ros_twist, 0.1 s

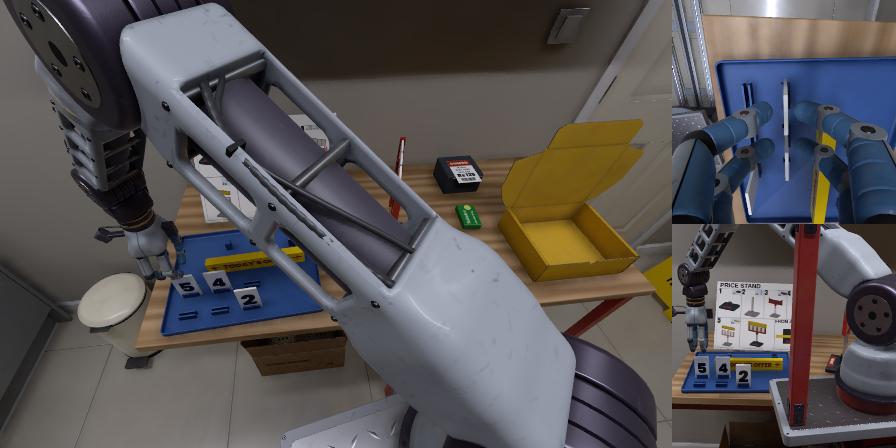R 700 406 931, -1 -1 -100, 99 -11 -1, 17, tips 18 -17 146, 18 17 147, -18 17 146, -18 -17 147. Base. Head -17 47. Camera 213 167 1505, 65 -19 -73, -29 -96 0

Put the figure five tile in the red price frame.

twist: {linear: {x: 0.001, y: 0.002, z: -0.003}, angular: {x: 0.00, y: 0.00, z: 0.00}}
gripper: {position: 0.017}
thumb: {thumb_x: 0.000, thumb_y: 0.000, thumb_z: 0.000}
index: {index_x: 0.000, index_y: 0.000, index_z: 0.000}
middle: {middle_x: 0.000, middle_y: 0.000, middle_z: 0.000}
ring: {ring_x: 0.000, ring_y: 0.000, ring_z: 0.000}
cmd_vel: {linear: {x: 0.000, y: 0.000}, angular: {z: 0.00}}
head: {pan: 0.00, tilt: 0.00}
